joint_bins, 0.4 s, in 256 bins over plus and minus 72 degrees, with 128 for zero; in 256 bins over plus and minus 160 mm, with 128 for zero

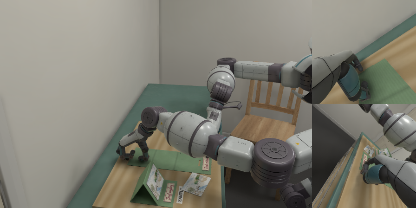R joints 116 53 -85 128 65 -56 12, 637 -58 37, 19 -7 -98, 44 90 2, 0, tips 45 96 117, 40 132 151, 8 50 80. L joints 115 21 -77 68 60 -66 33, 972 9 18, -7 2 -100, -96 27 7, 23, tips 24 -28 133, 25 -89 135, 8 -55 93. Torso joints 288. Camera 938 1025 719, -6 -92 -40, -100 7 -1

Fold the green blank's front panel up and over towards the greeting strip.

128 128 128 128 128 128 128 0 128 128 128 129 131 128 128 128 128 128 130 127 131 128 129 130 50 128 128 128 128 128 128 128 128 128 129
